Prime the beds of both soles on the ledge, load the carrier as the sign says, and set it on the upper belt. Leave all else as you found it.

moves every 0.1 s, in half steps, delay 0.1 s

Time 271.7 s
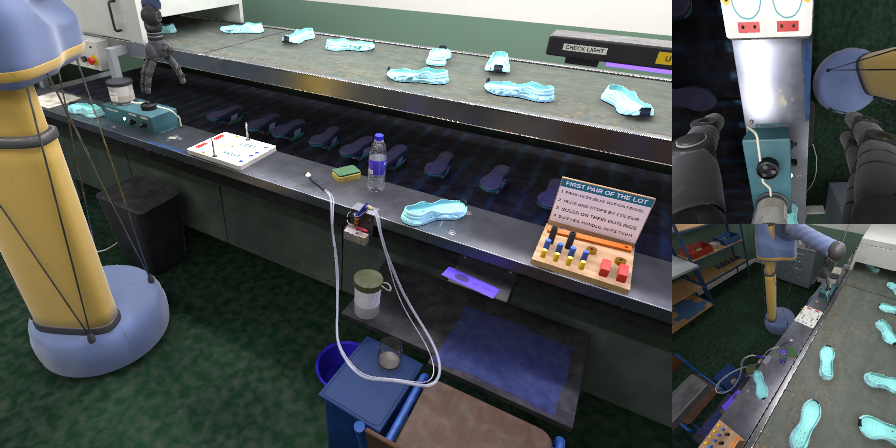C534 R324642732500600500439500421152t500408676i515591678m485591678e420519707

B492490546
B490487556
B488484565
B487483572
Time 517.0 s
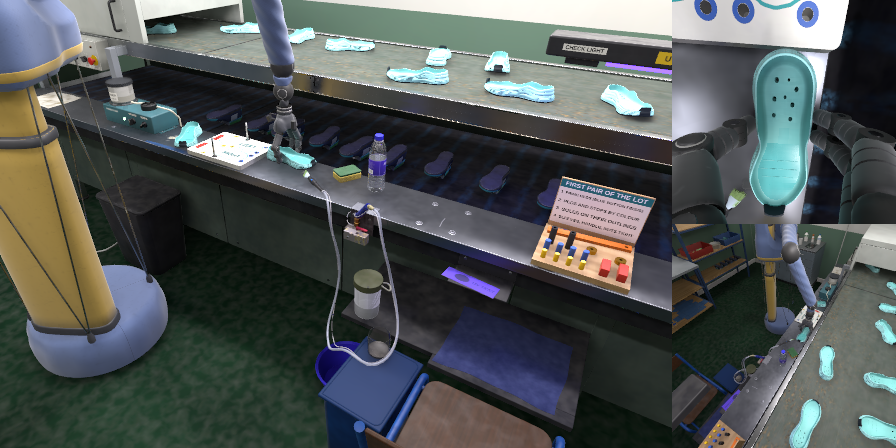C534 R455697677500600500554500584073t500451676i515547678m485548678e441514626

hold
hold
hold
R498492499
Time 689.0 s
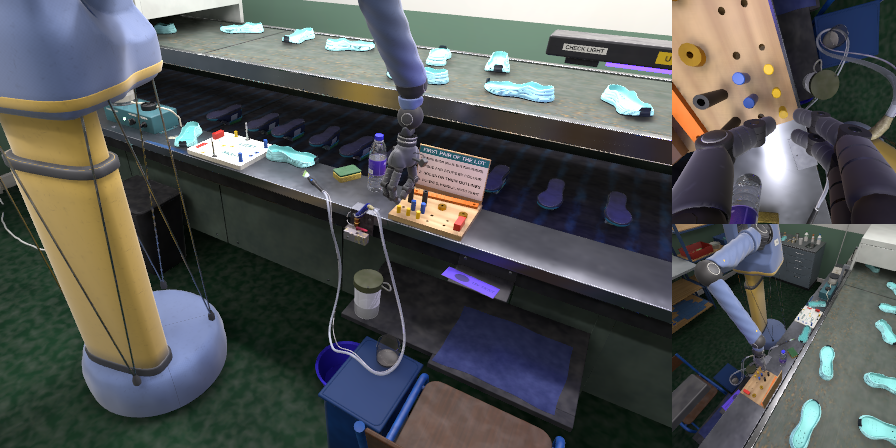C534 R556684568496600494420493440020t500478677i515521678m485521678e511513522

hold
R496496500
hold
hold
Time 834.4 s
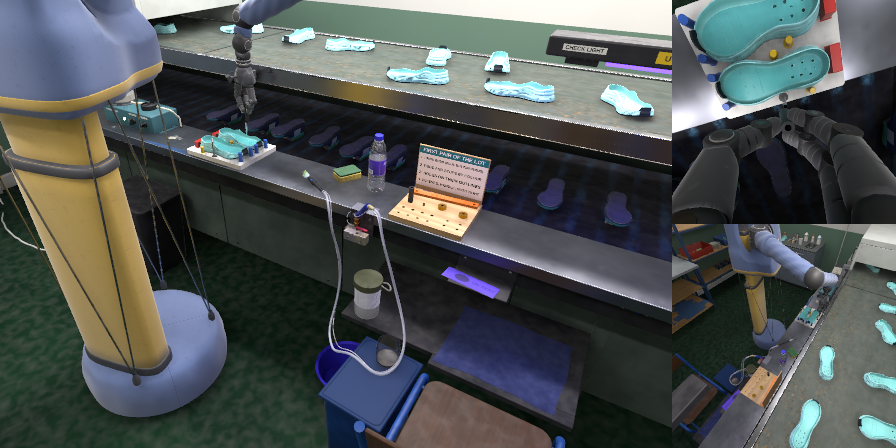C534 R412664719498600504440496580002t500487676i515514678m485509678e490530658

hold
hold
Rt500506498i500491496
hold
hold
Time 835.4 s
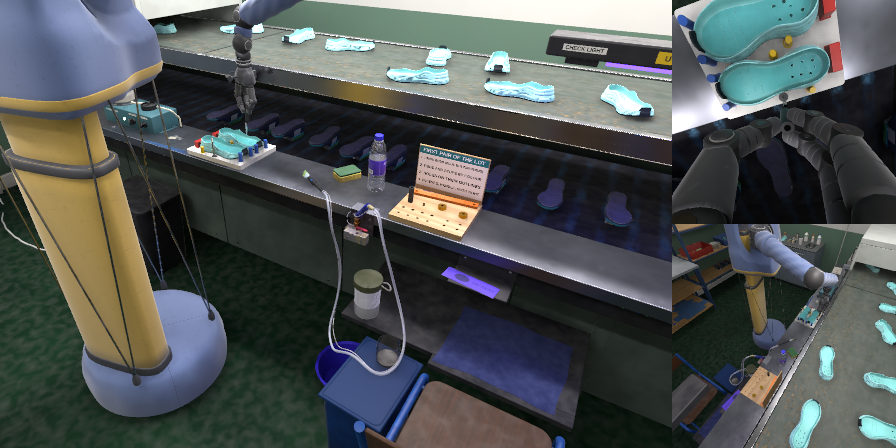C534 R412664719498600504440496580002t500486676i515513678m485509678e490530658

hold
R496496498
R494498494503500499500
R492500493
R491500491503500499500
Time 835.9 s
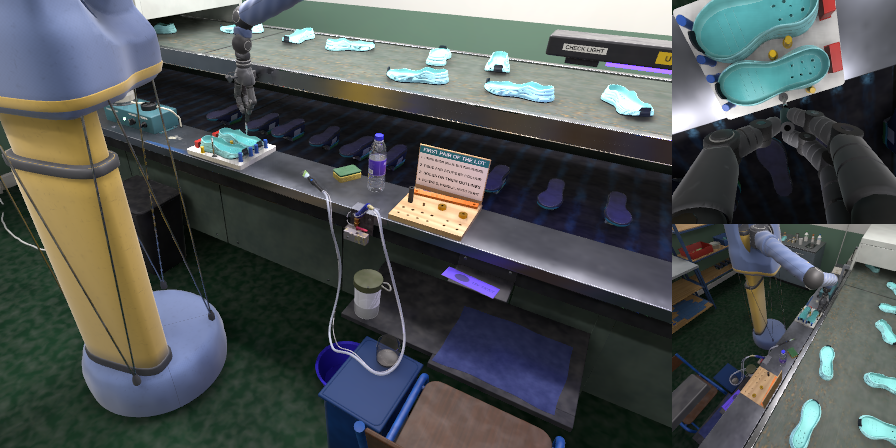C534 R412664719498600505440495580002t500486676i515513678m485509678e490530657

R490500493
R492502493503500499500
R494502494
hold
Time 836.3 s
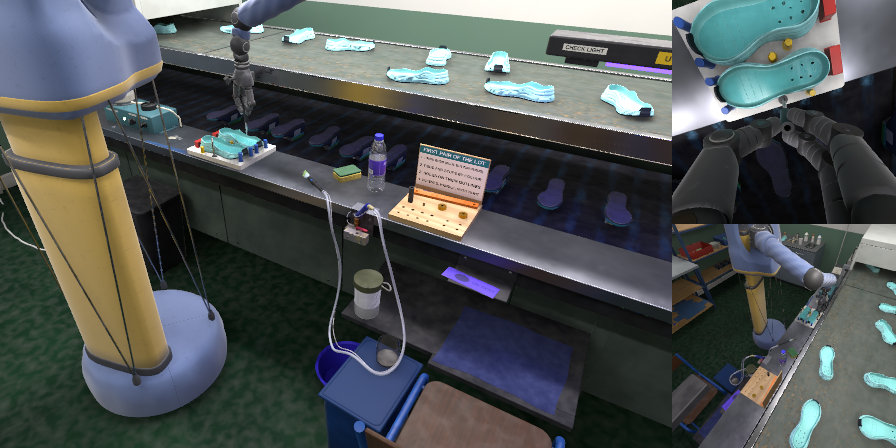C534 R411665718498600506440494580002t500486676i515513678m485509678e490531657

R496500498
R498500499
R498500499
R498502499
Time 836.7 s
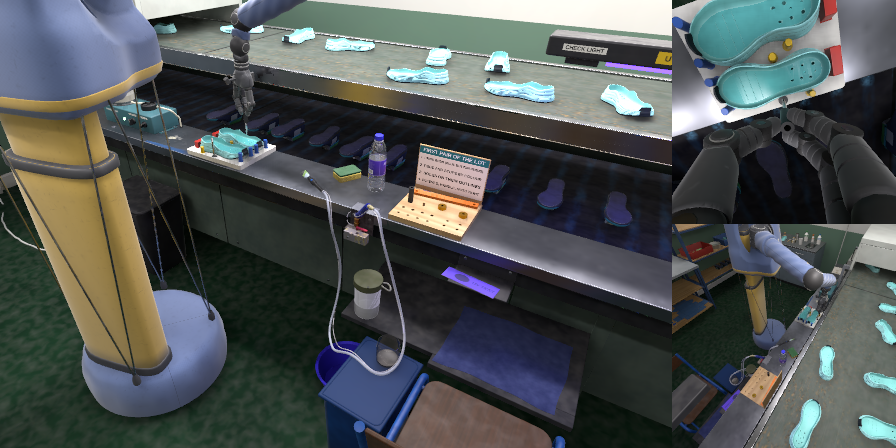C534 R411665717498600506440494580002t500486676i515513678m485509678e490531657

hold
R496496498
hold
R498498499
hold
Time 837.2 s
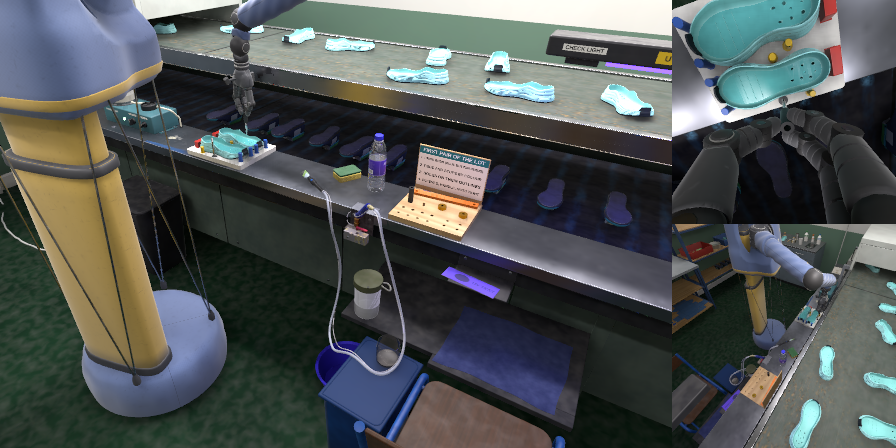C534 R410665717498600506440494580002t500486676i515513678m485508678e490532657

hold
hold
R502492501
R504488505
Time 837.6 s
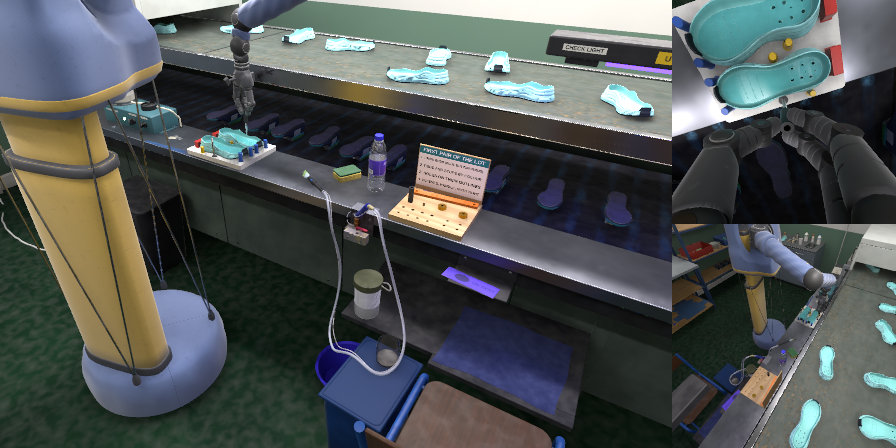C534 R411665717498600506440494580002t500486676i515513678m485508678e490532657

R508490507499500502500
R508494507
R505498503
R500498500
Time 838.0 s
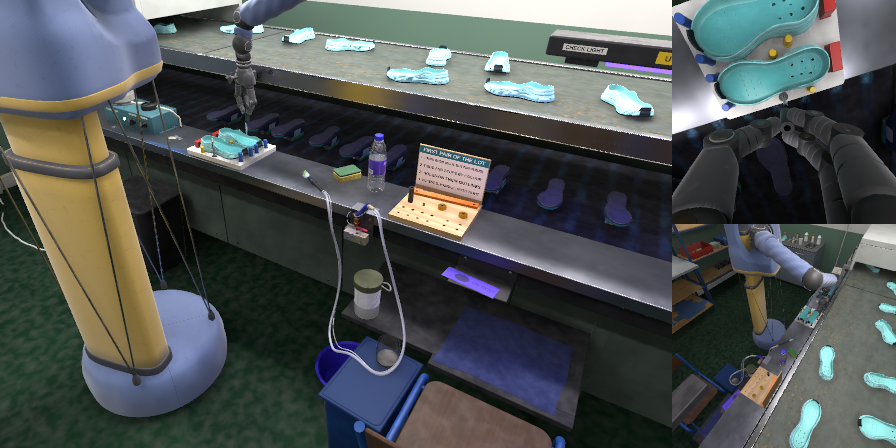C534 R412664719498600506440494580002t500486676i515513678m485508678e491531656

hold
hold
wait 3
R496498498
R493498496501500498500
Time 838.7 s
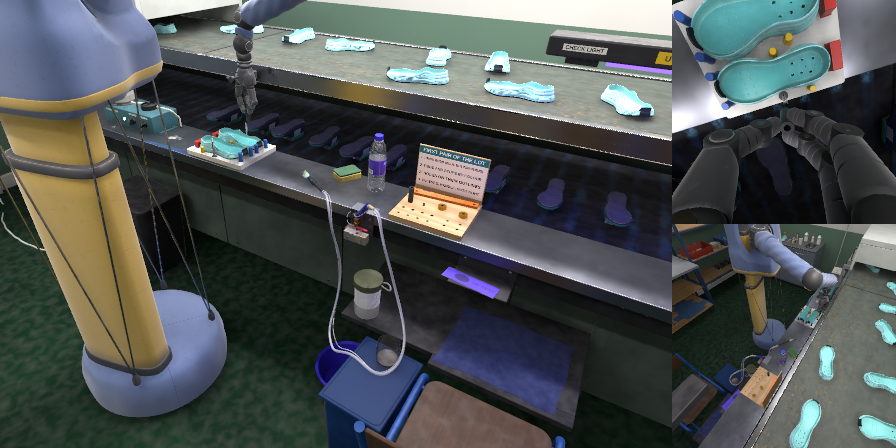C534 R413664719498600506440494580002t500486676i515513678m485508678e491531656

R489498494
R488498493502500496500
R489500494
R489502494499500497500
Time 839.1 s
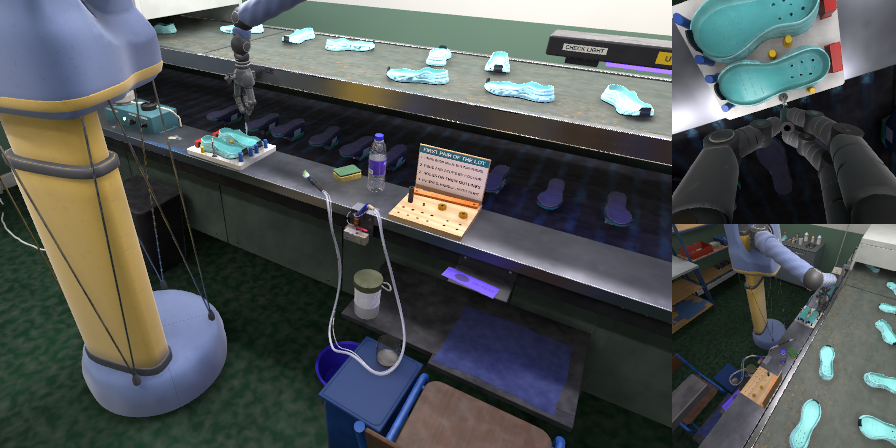C534 R411664718499600507440494580002t500486676i515513678m485508678e491531656

hold
R496500498
hold
R499500497
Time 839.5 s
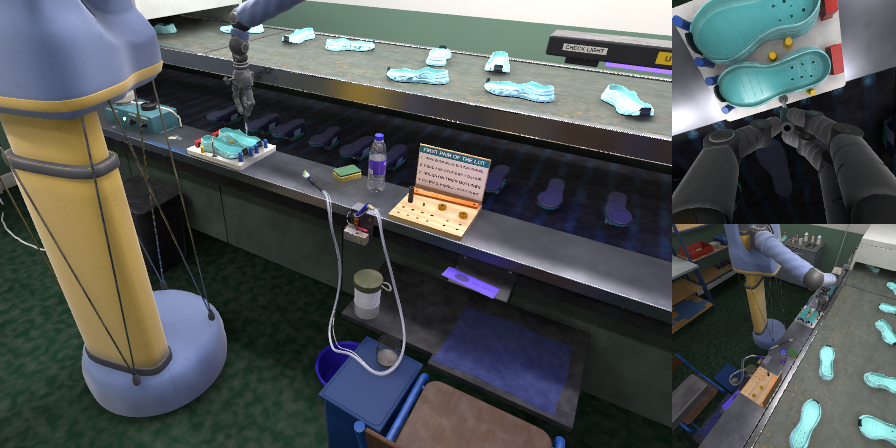C534 R411665718500600506440495580002t500486676i515513678m485508678e490532658

R496500498
R496500498
R498498499
hold
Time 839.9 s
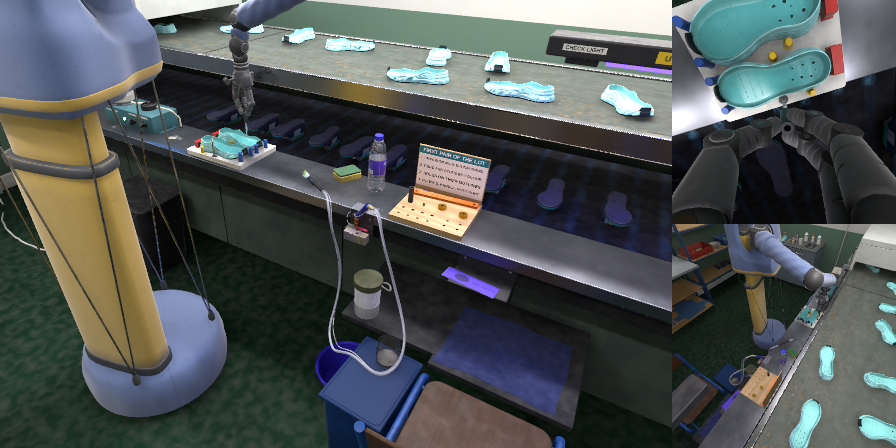C534 R410665718500600506440495580002t500486676i515513678m485508678e490532658

hold
hold
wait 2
R499492502
R504488505
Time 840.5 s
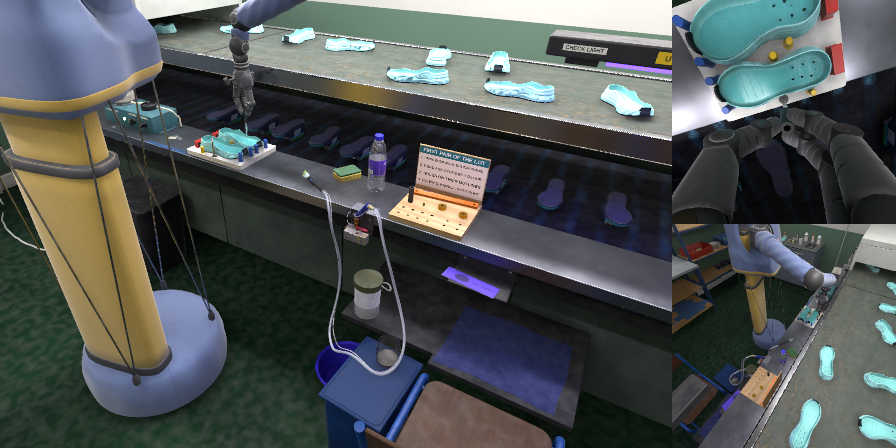C534 R411665718500600506440495580002t500486676i515513678m485508678e490532658

R507488508
R508494507
R504498505
R500498500
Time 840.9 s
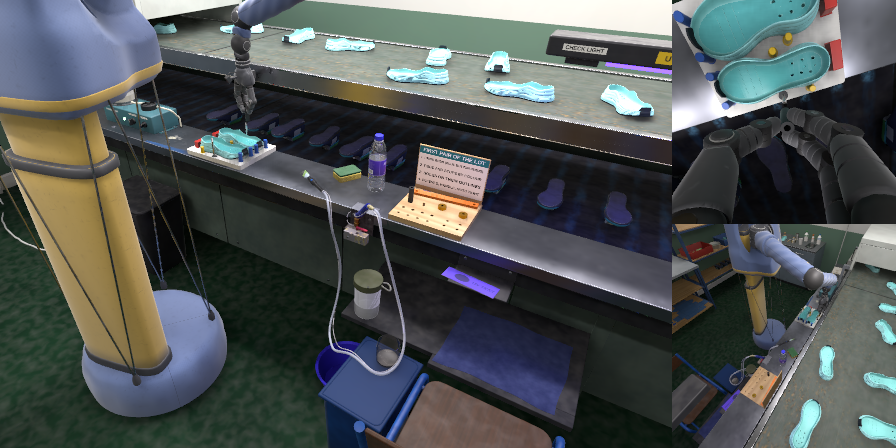C534 R412664719500600506440495580002t500486676i515513678m485508678e490531657

hold
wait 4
R496498498
R493498496i500493497m500499499
R491498495
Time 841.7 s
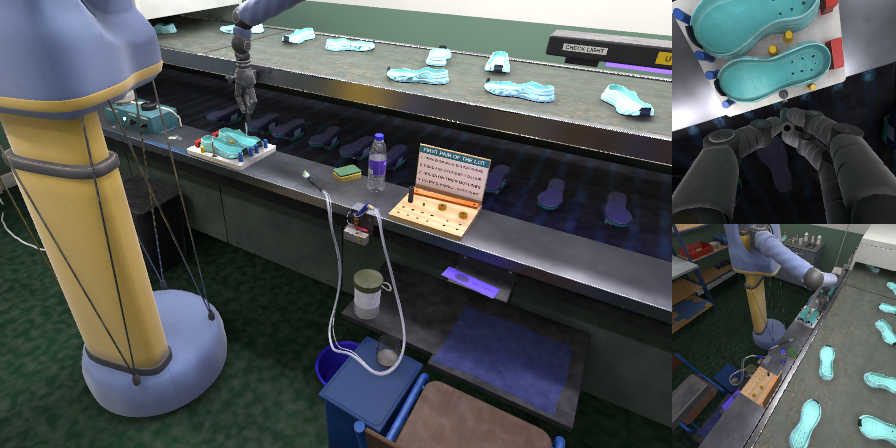C534 R413664719500600506440495580002t500486676i515513678m485508678e490531657

R490498493
R490500493
R489500492
R490500493
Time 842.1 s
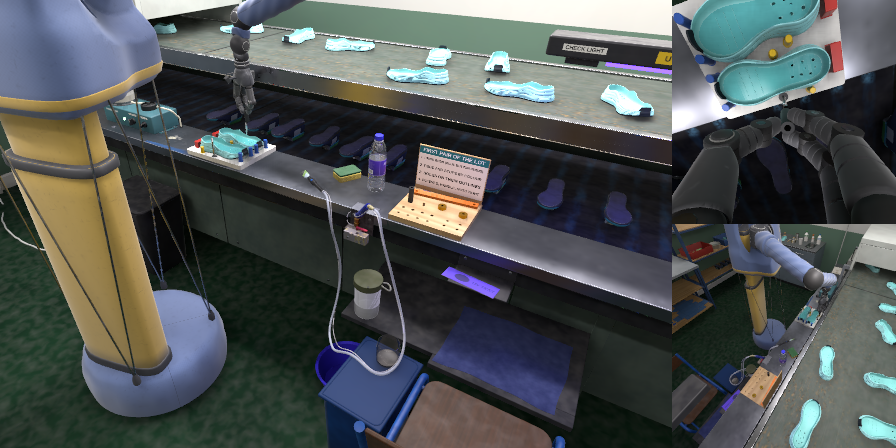C534 R411664718500600506440495580002t500486676i515513678m485509678e490531657

R491500495
R495502497
R496500498
hold
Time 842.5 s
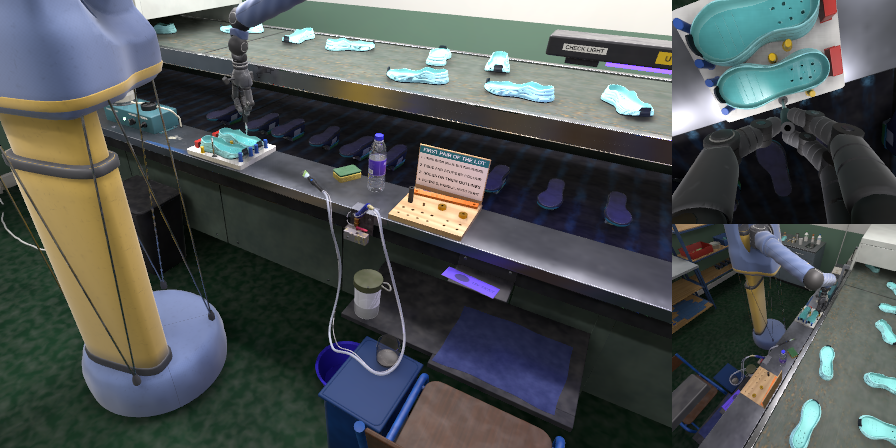C534 R410665717500600506440495580002t500486676i515514678m485509678e489532658

R498498499
R498500499
R498502499
R496502498
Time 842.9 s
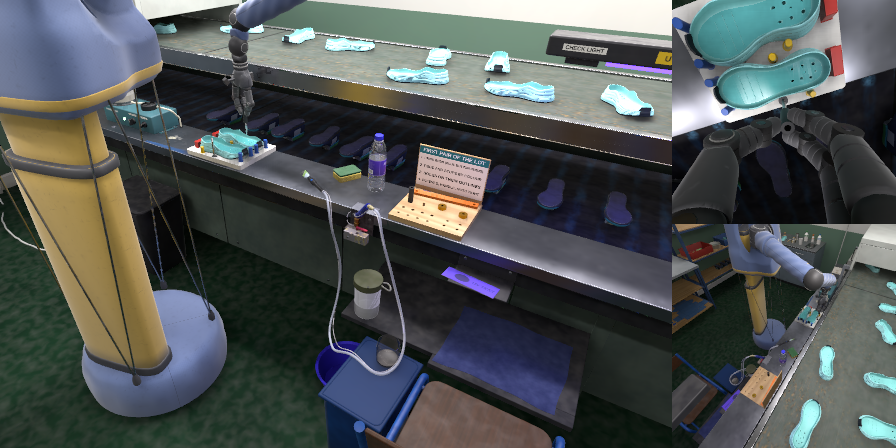C534 R410666717500600506440495580002t500486676i515514678m485509678e489532658

hold
R498500499
R498502499
R498502499
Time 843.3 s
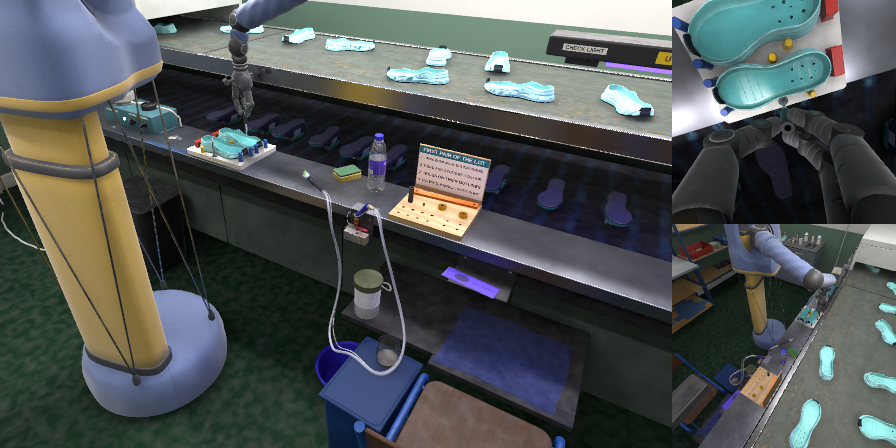C534 R410666717500600506440495580002t500486676i515514678m485509678e489533658

R496502498
R496502498
hold
R498498499
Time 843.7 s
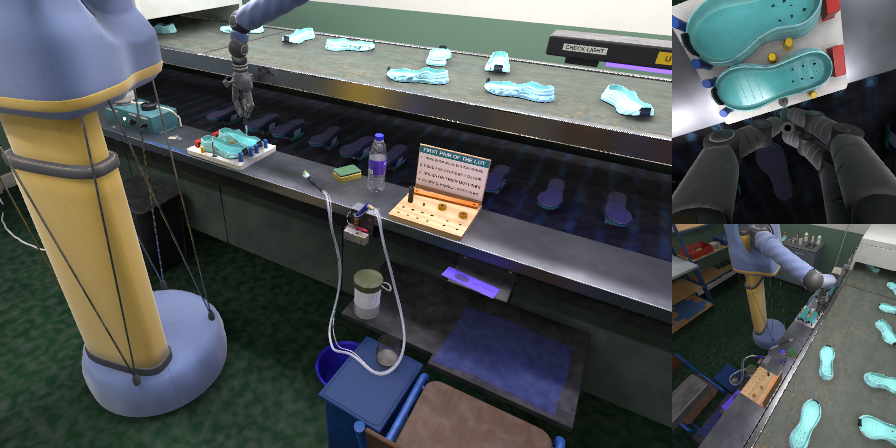C534 R410668717500600506440495580002t500486676i515514678m485509678e489534658

hold
hold
R496510498
R496524498
R498542499e491524504
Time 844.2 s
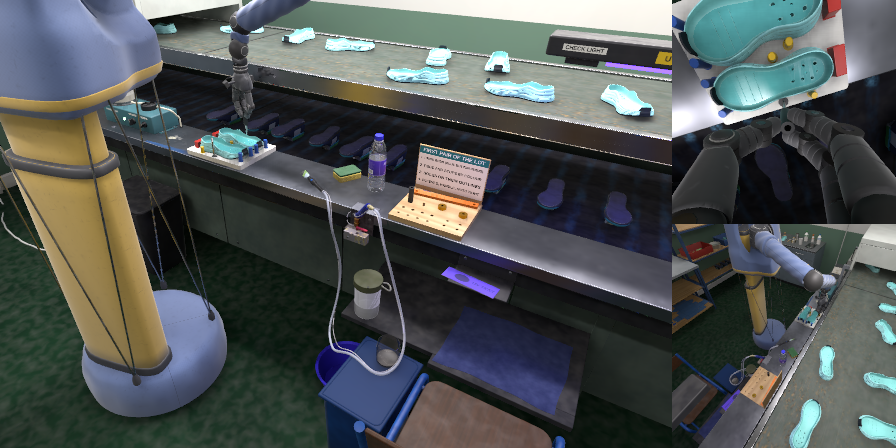C534 R410669717500600506440495580002t500487676i515513678m485509677e489534658

R498556499
R498556499
R496548498
R496534498
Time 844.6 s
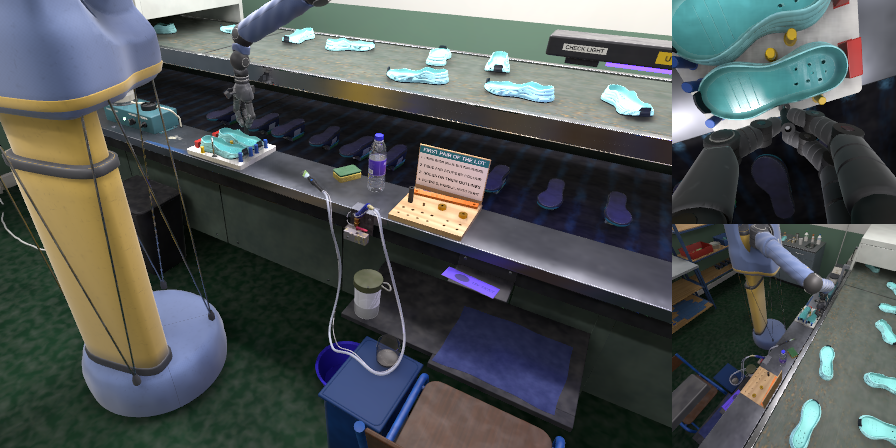C534 R410681717500600506440495580002t500487676i515513677m485509677e487540659

R496520498
R498510499
Rm500500501
hold
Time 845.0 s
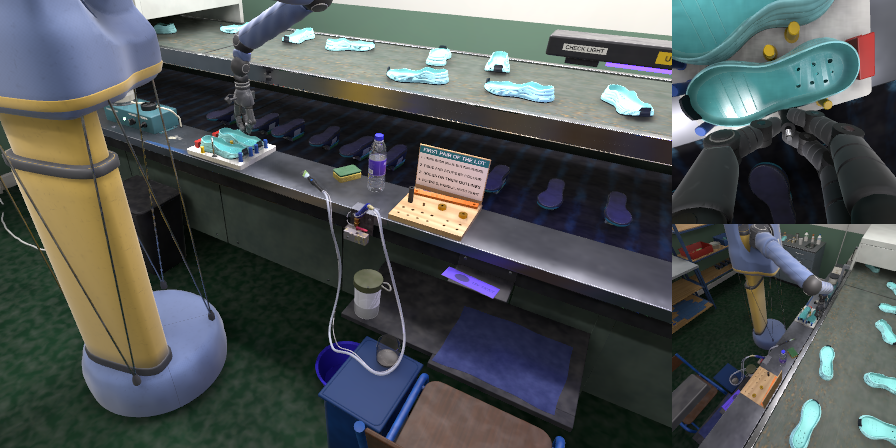C534 R410685717500600506440495580002t500487676i515513677m485509677e486544659

hold
Rt500503499i500496499
Rt500501500i500499500m500500499
Rt500499500i500501500m500502500
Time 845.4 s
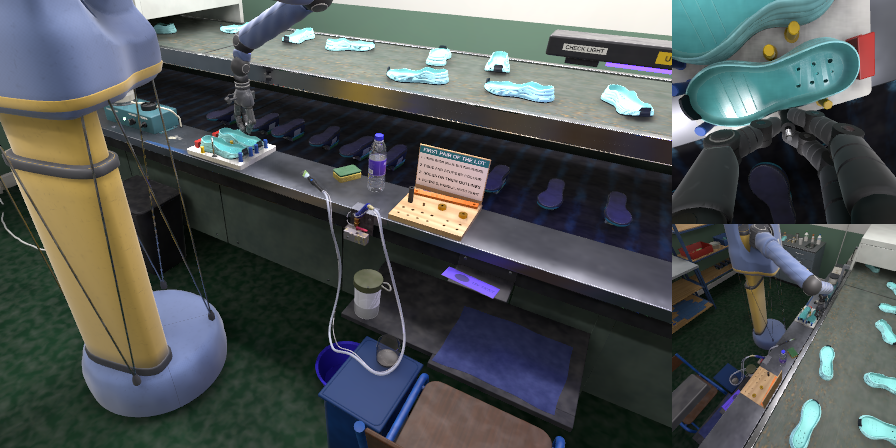C534 R410685717500600506440495580002t500486677i515514678m485509678e486544659

Rt500497500i500503500m500503500
Rt500496500i500504500m500505500
Rt500493500i500507500m500511500
Ri500508500m500513500
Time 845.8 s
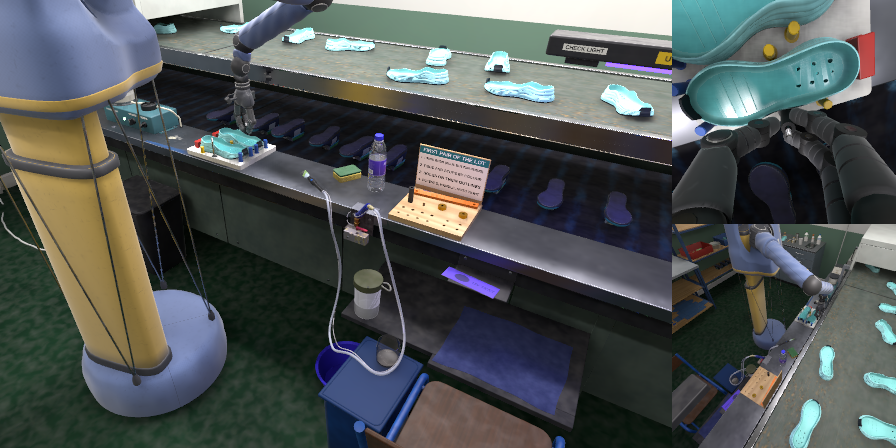C534 R410685717500600506440495580009t500483677i515517678m485512678e486544659

Ri500506500
Ri500501500m500503500
Ri500498500
R497492496t500499500m500498500
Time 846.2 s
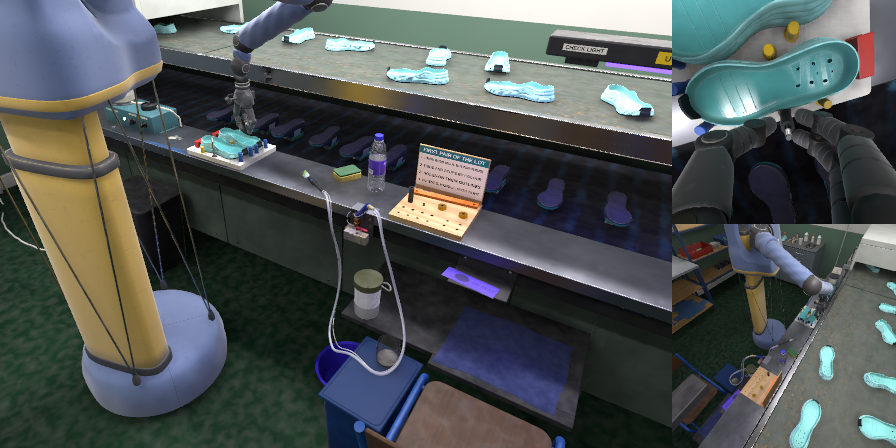C534 R410685718500600506440495580021t500479677i515523678m485522678e486544659

R497484496
R498474499t500499500e504484500
R497466501e506476501
R497466501
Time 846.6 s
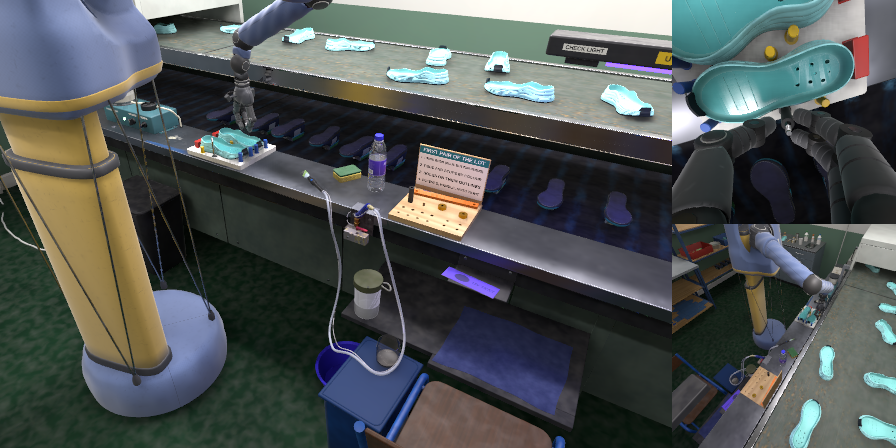C534 R410681717500600506440495580021t500478677i515521678m485521678e486542658

R496476498
R498486499
hold
hold
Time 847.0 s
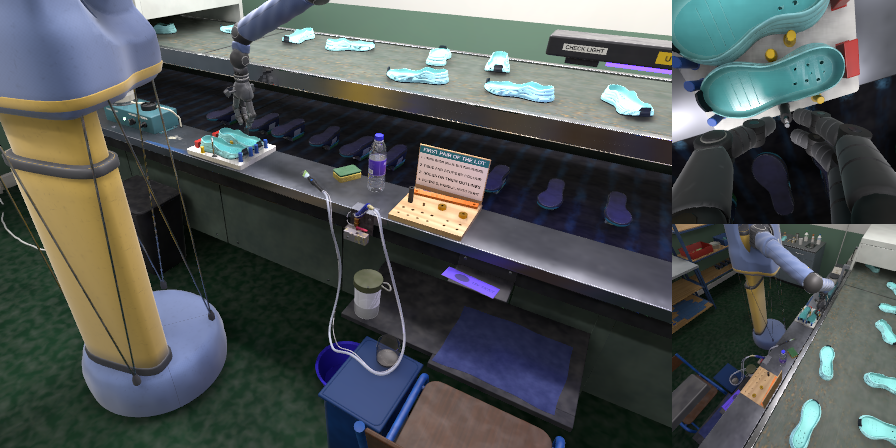C534 R410677717500600506440495580021t500478677i515521678m485520678e487539659

hold
R499484497t500497500i500503500m500503500
R504470493
R524462477t500498500
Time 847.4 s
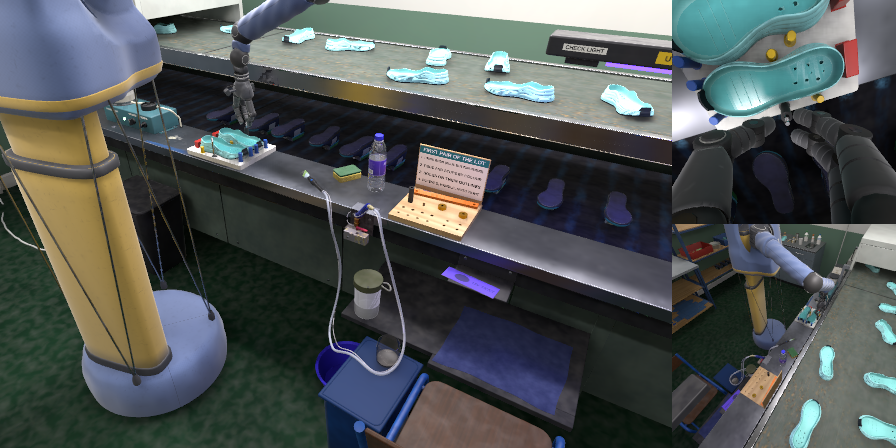C534 R410676717500600506440495580023t500476677i515522678m485522678e488539658

R546462457
R575474436e563474418
R593488421499500502500e570476397
R601498414e566484386
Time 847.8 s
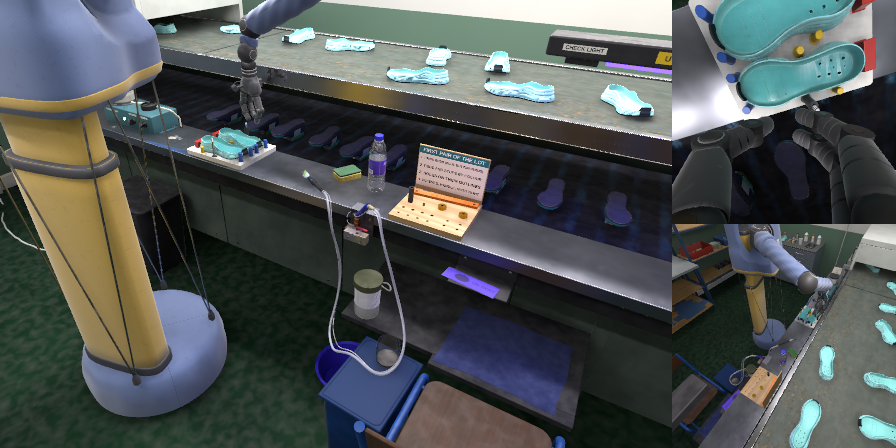C534 R422670707500600506440495580026t500475677i515524678m485523678e496534647

R601498414e564484378
R600498416e555486377
R599496415e550482375
R600496416
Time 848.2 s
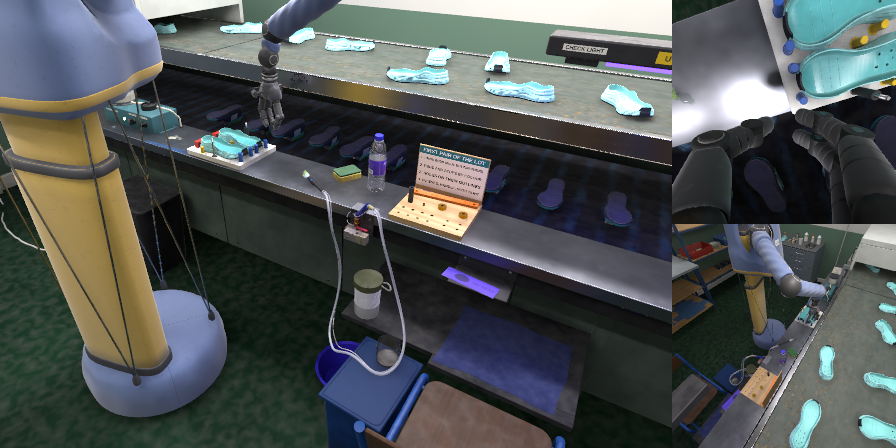C534 R444670689499600506440495580026t500475677i515524678m485523678e510530622

R600496413
R599498410
R593498407498500499500e524482367
R582498399e516480370
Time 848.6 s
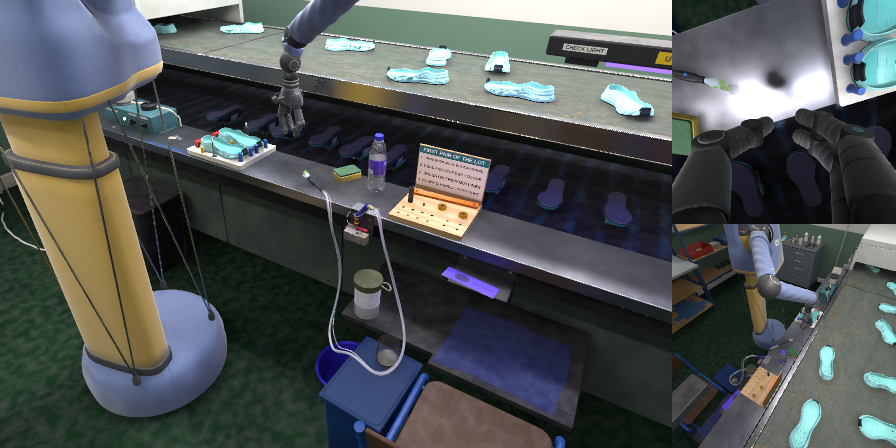C534 R465670670499600506440495580026t500475677i515524678m485523678e518526593

R570498392
R556500380
R545500374
R539500373500500500500
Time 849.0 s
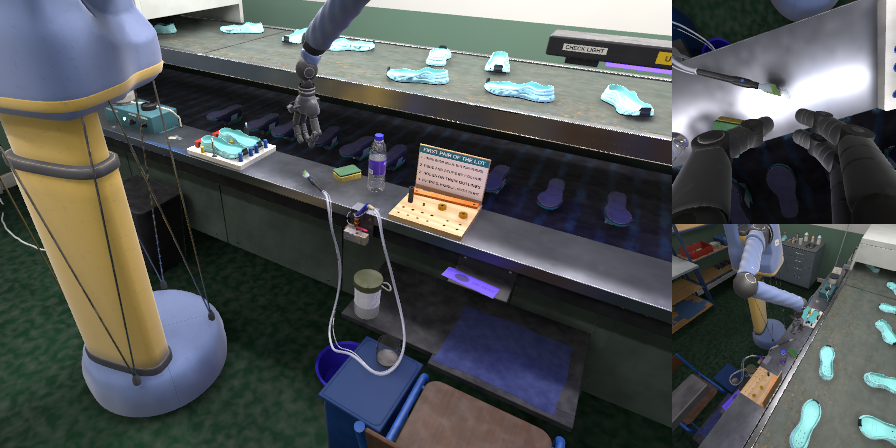C534 R480670646499600505440495580026t500475677i515524678m485523678e520523565

R539500373
R548500378
R557500383
R570500388e460480381
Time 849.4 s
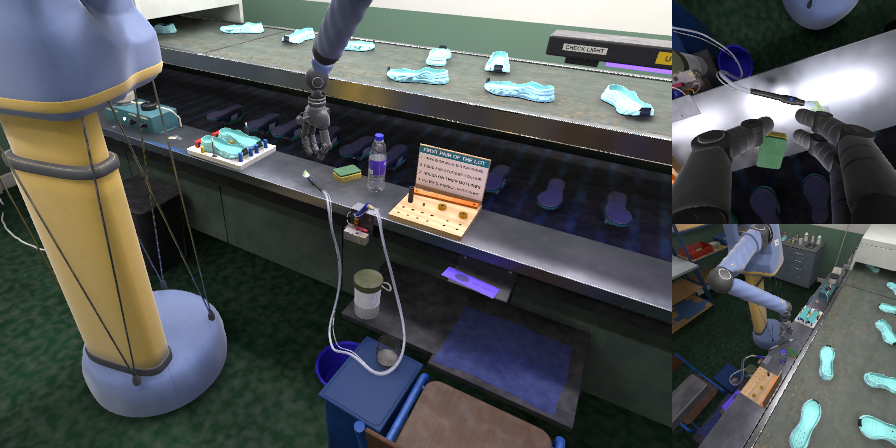C534 R489671619499600505440495580026t500475677i515524678m485523678e515519535

R580500398e461484395
R596500411e463488416
R605500420e469490435
R610498428498500499500e477492454
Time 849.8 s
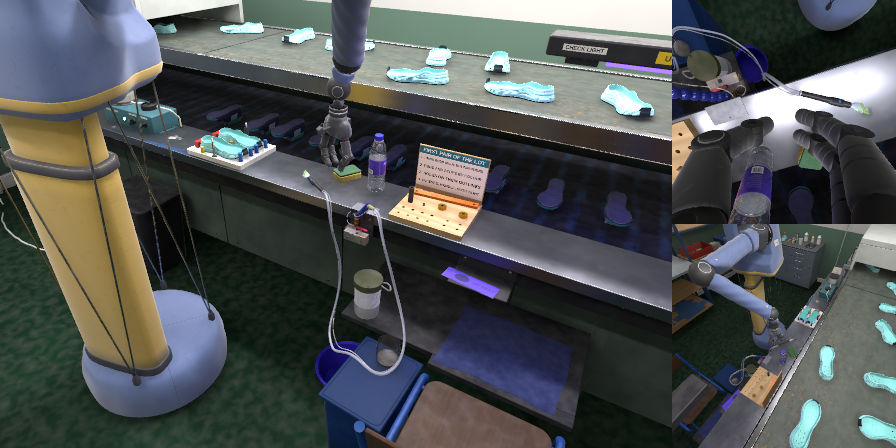C534 R508671598498600505440495580026t500475677i515524678m485523678e507515512

R611500430e483494468
R611500433498500499500e490494481
R615500439e494498494
R621500461e512504520
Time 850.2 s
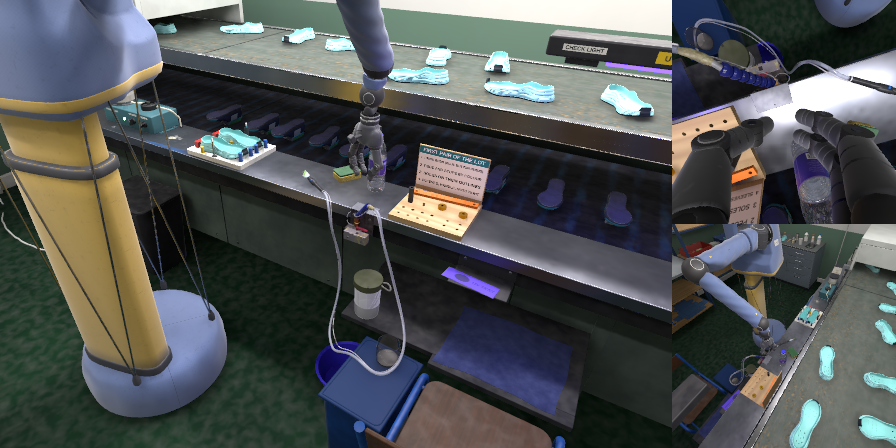C534 R531672583498600505440495580026t500475677i515524678m485523678e503514504

R626502486e524510547
R620504510e535512569
R609506521e539514580
R584514521e535516578
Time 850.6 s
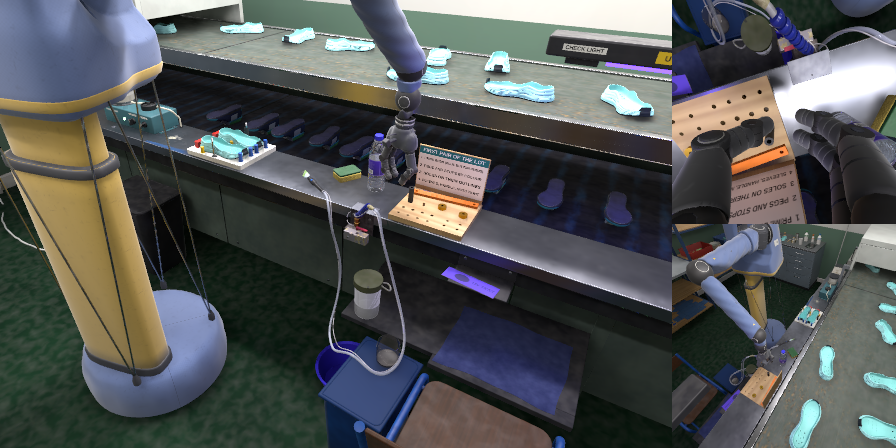C534 R558673580497600505440495580026t500475677i515524678m485523678e506515510

R559520516e528516570
R530522507
R509518500
R497510496
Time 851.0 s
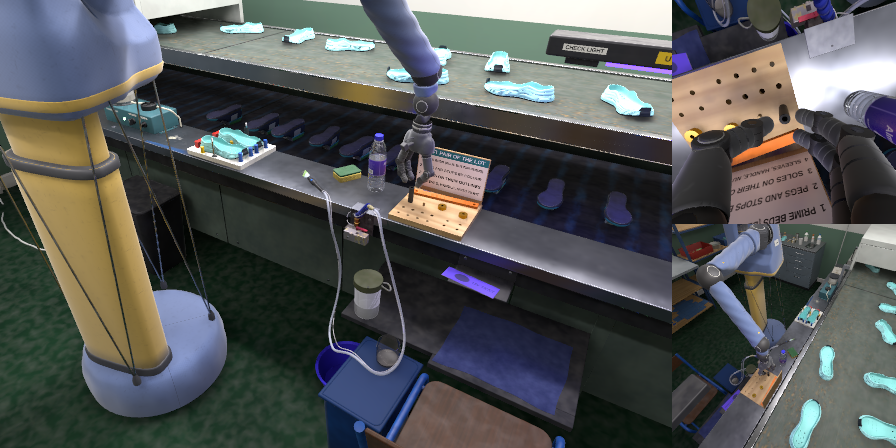C534 R569678583498600504440495580026t500475677i515524678m485523678e511517522

hold
R496496503500500500500
hold
hold
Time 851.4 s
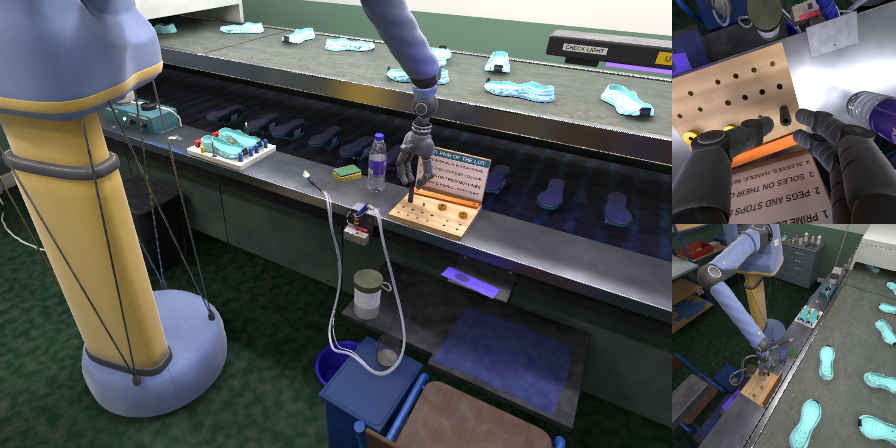C534 R569679583498600504440495580026t500475677i515524678m485523678e512518523

hold
R498504499
R500514500
R500524500
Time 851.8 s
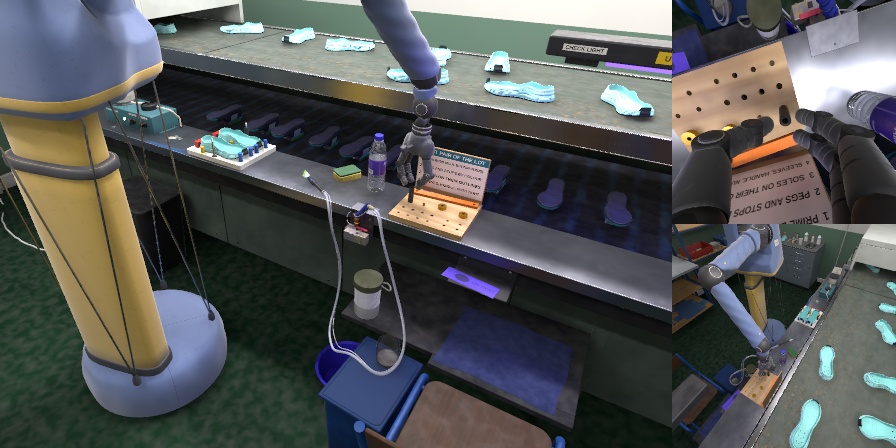C534 R569680583498600504440495580026t500475677i515524678m485523678e512518524

R498528499
R496522498501500498500
R496512500
hold
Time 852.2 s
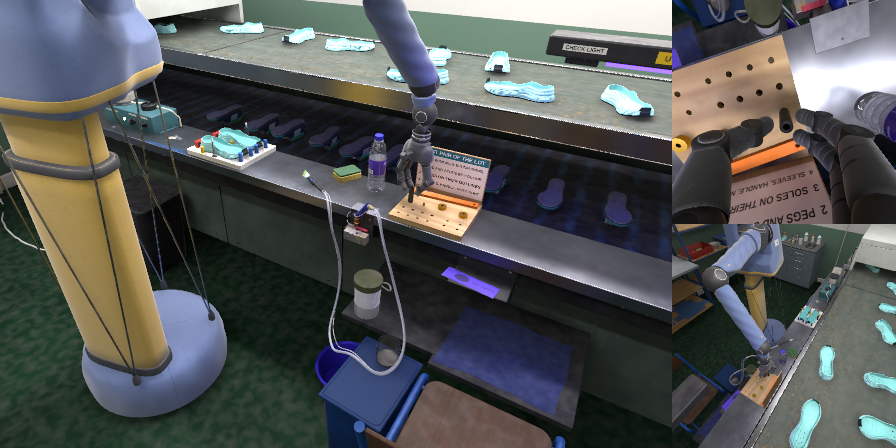C534 R570686583498600504440495580026t500475677i515524678m485523678e513519529

R496498498
hold
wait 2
Rt500505500i500496500m500496500
hold
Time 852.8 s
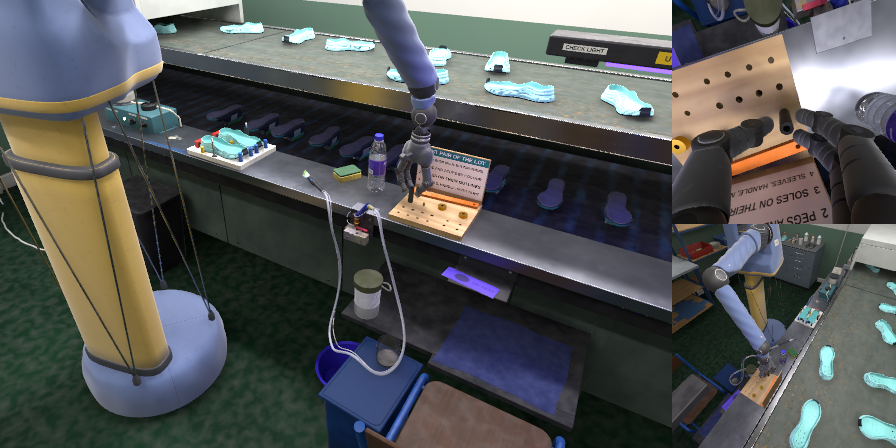C534 R570686583498600504440495580026t500475677i515524678m485523678e514519529

Rt500505500i500496500m500496500
Rt500505500i500496500m500496500
Rt500505500i500496500m500496500
Rt500505500i500496500m500496500
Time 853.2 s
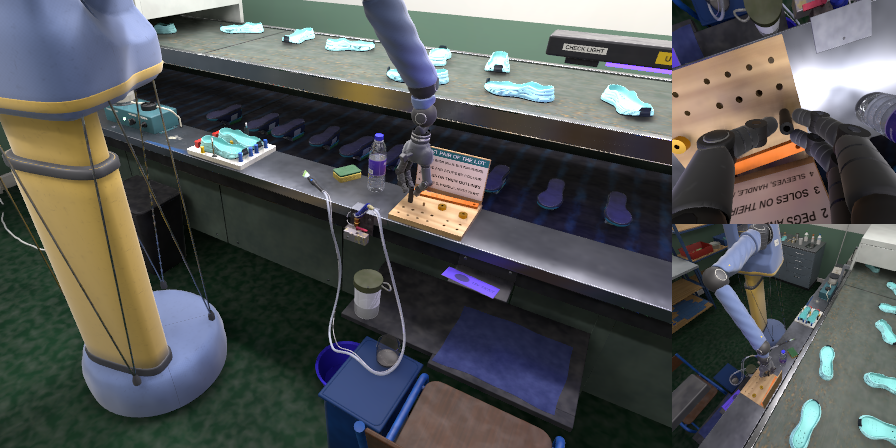C534 R570686583498600504440495580016t500481677i515519678m485519678e514519529

Rt500505500i500495500m500496500
Rt500505500i500495500m500496500
Rt500500499i500501500m500496500
Rt500499499m500495500
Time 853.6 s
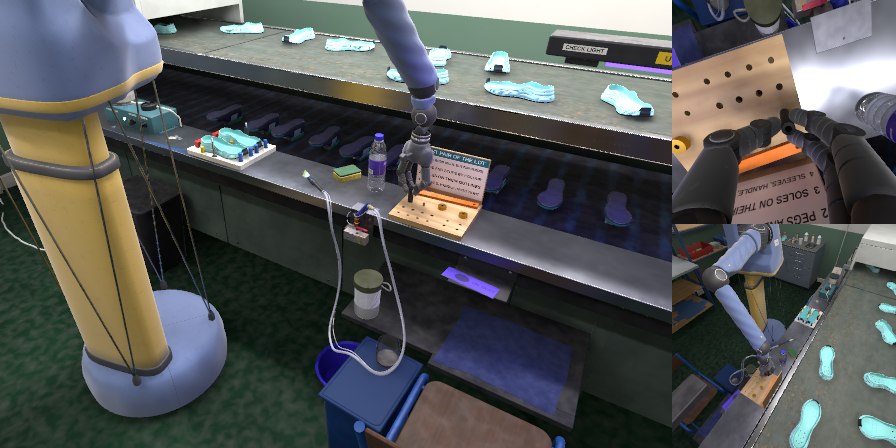C534 R570686583498600504440495580006t500486677i515515678m485514678e514519529

Rt500504499i500497499m500499500
Rt500508498i500494499m500498499
R496490498t500507498i500495499m500500499
R496478498m500498498
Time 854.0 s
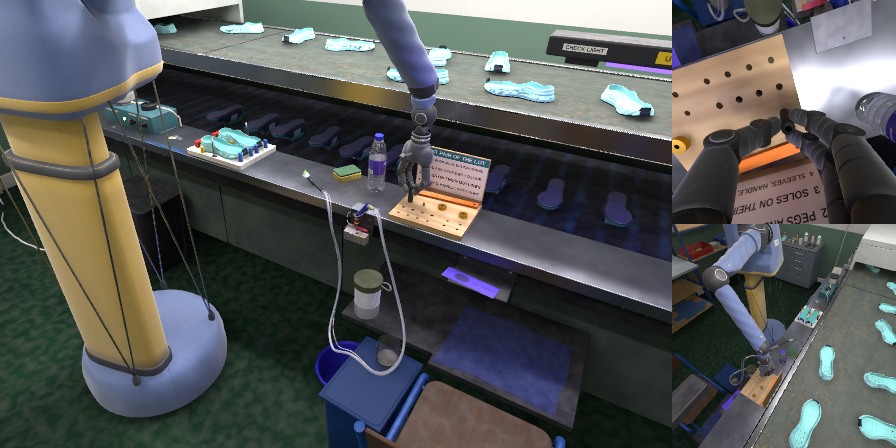C534 R570686583498600504440495580005t500487677i515515678m485513678e514519529

R487460495i500495498m500497498
R468440487500498500500
R438440476500494500500m500497499
R405456465500490500500t500506498i500494498
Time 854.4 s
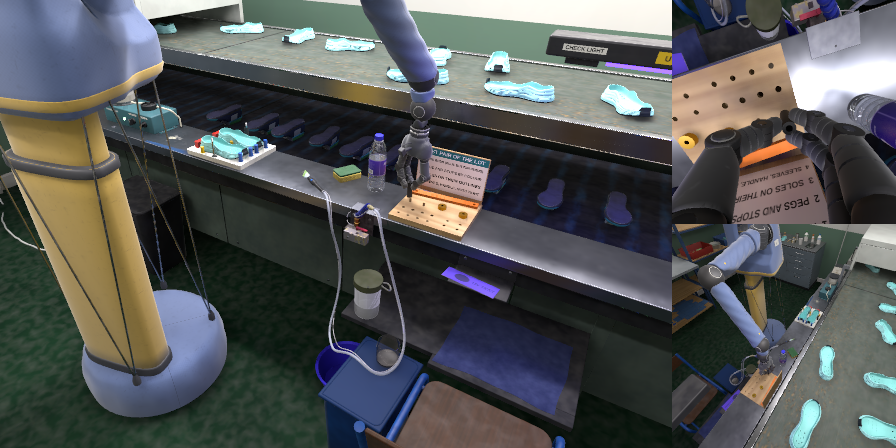C534 R567679582498600504439496579004t500487676i515515678m485513677e511517521

R384474476500488500500m500496499
R375482500499486502500i500493498
R376488531499486502500
R384490555501488503500
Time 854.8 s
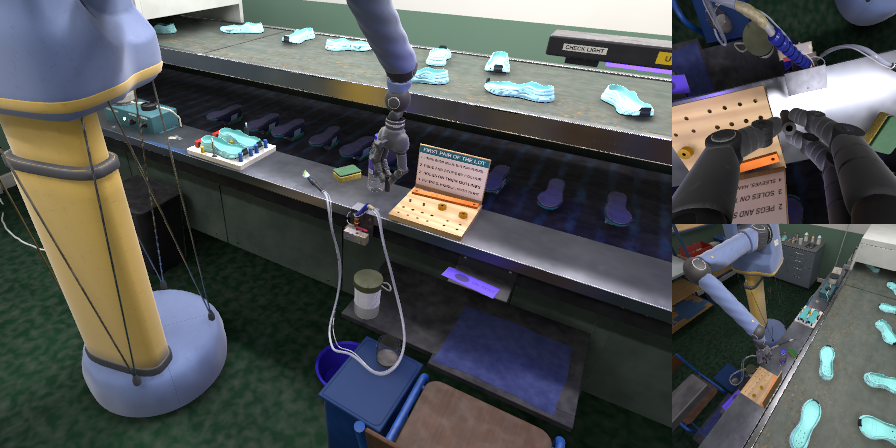C534 R545672579499600504433496574004t500488677i515515678m485513677e504512507

R387490566501488503500
R387488571499488502500e516512529
R387488571499486502500
R388488569501486503500
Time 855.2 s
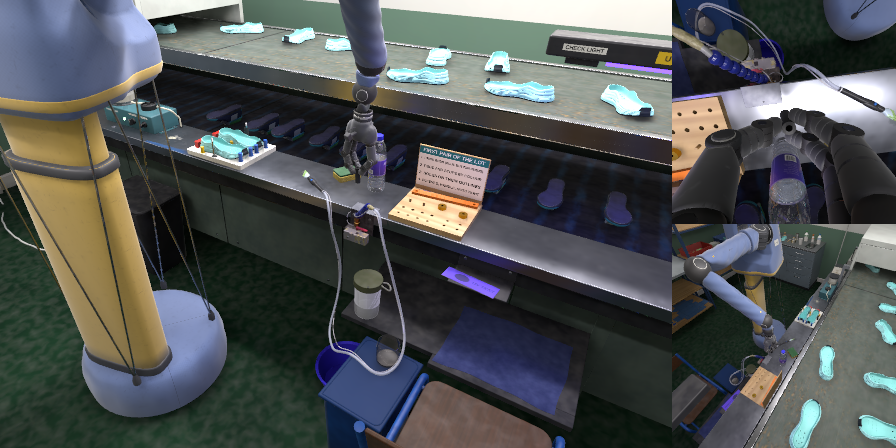C534 R521671592498600504426496568004t500487677i515515679m485512677e506512509

R389488567501488503500
R388488569500488500500
R388488569500488500500
R389488567501488503500
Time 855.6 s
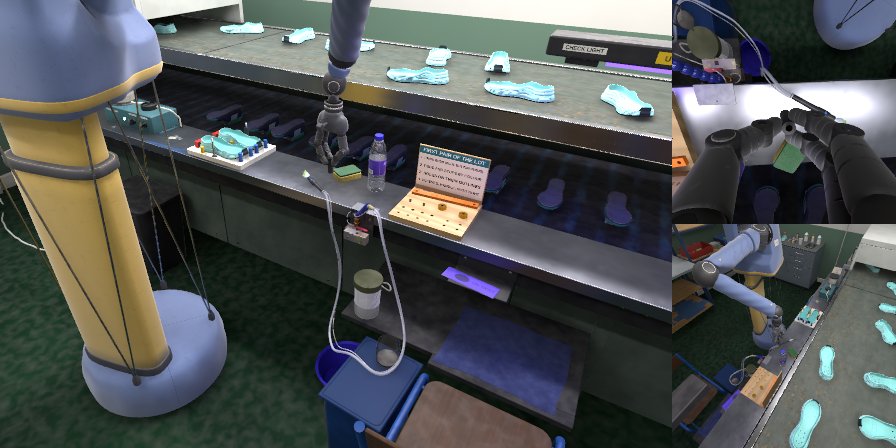C534 R498669607498600503420496560004t500487677i515515679m485512677e510515520

R389488567501486503500
R388488569500486500500
R388488569500488500500e522530610
R389488567499488502500e519528617
